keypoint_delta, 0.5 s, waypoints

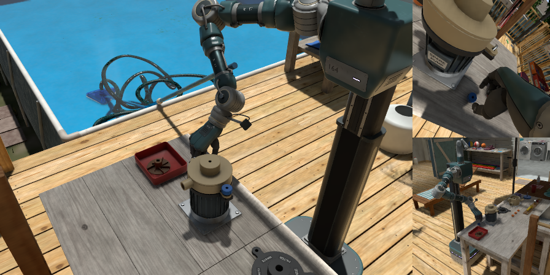R -4 793 873, 1 100 0, -82 1 -57, 23, tips 15 20 124, 16 74 125, 6 43 74, -10 40 66, -21 39 60. Base. Camera 856, 0 62 79, 100 0 0

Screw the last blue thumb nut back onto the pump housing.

R500526500495501497503501502t500500500i500500500m500500500r500500500l500500500 B500500500
